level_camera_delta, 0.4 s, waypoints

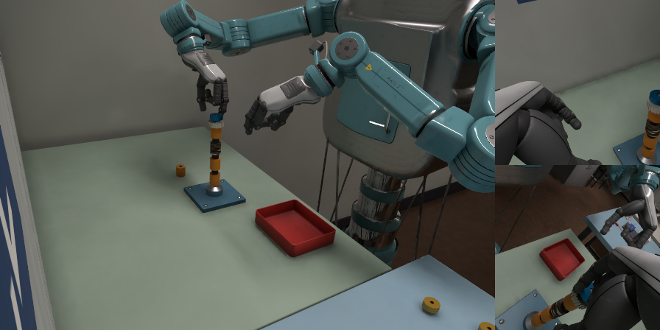R -70 294 922, 0 100 1, 71 0 -71, 29, tips 15 17 124, 16 79 126, 6 44 74. L 49 277 769, -26 87 43, 86 0 51, 30, tips 15 -16 124, 15 -78 126, 6 -43 74. Base. Camera 514, 3 43 90, 100 -6 0

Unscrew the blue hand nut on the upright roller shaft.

R481501480500515500497t500500500i498494499m500500500 L499500499500500500500t500499500i500500500m500500501 B500500500
